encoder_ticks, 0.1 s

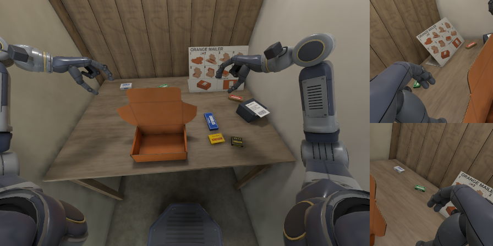R joints 44 72 -39 94 79 -85 14, 536 -153 313, 8 42 -90, 86 43 27, 62, tips 15 8 125, 24 85 125, 6 85 125, -10 40 66, -21 39 60. L joints 62 80 -46 71 106 -88 -19, 531 319 307, 3 -43 -90, -80 53 -28, 62, tips 15 -8 124, 24 -85 126, 6 -85 126, -10 -40 66, -21 -39 59. Torso joints 498. Base. Head 0 50. Camera 111 1 575, 64 0 -77, 0 -100 0
2546,2867,1609,3119,2949,1086,2204,62,15,8,125,24,85,125,6,85,125,-10,40,66,-21,39,60,2756,2959,1529,2861,3251,1044,1828,62,15,-8,124,24,-85,126,6,-85,126,-10,-40,66,-21,-39,59,498,0,0,2048,2049,2615

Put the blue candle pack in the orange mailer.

2548,2867,1611,3124,2951,1084,2207,62,15,8,125,24,85,125,6,85,125,-10,40,66,-21,39,59,2760,2958,1531,2866,3252,1043,1830,62,15,-8,124,24,-85,126,6,-85,126,-10,-40,66,-21,-40,59,498,41,0,2029,2049,2615
